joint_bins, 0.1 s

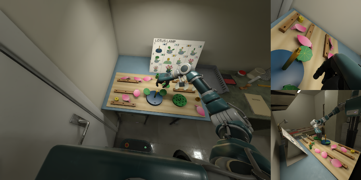R joints 42 41 -45 80 89 -72 -62, 549 -146 96, 0 4 -100, 14 99 4, 18, tips 15 23 125, 15 69 126, 6 44 74, -10 40 66, -21 39 60. Torso joints 798. Base. Head 7 58. Camera 123 4 685, 53 6 -85, 11 -99 0

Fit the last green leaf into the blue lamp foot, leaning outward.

125 133 129 132 116 142 166 48 128 128 128 128 128 128 128 128 128 128 128 128 128 128 128 128 128 128 128 128 128
